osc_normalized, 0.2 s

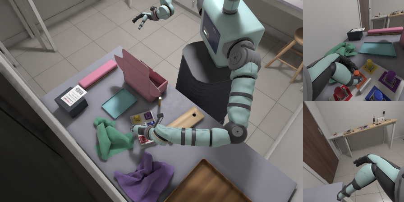R 413 -333 155, 81 24 -54, 17 -97 -18, 81, tips 13 -10 103, 18 89 104, 3 90 105. L 538 297 53, -14 -50 -86, -97 22 3, 19, tips 13 -23 105, 18 -55 106, 3 -56 105. Base. Camera 607 702 988, -15 -49 -86, -97 25 3

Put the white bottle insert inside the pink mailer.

[0.000, 0.000, 0.000, 0.000, 0.000, 0.000, -1.00, 0.000, 0.000, 0.000, 0.000, 0.000, 0.000, 0.000, 0.000, 0.000, -0.010, 0.004, 0.121, -0.015, 0.003, 0.070, 0.54, 0.000, 0.000, 0.000, 0.000, 0.000, 0.000, 0.000, 0.000, 0.000, 0.000, 0.000, 0.000]
